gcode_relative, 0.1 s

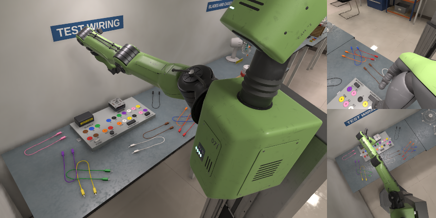R 217 -764 411, -16 -47 -87, -70 68 -24, 14, tips 15 26 124, 15 67 125, 6 43 74, -10 40 67. Base. Camera 359 268 957, -31 -73 -61, -94 33 9

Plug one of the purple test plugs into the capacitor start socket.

G91 G1 X0.0 Y0.0 Z0.0 A0.0 B0.0 C0.0 S13.7
M100 (base) 0.5 0.0 3.1
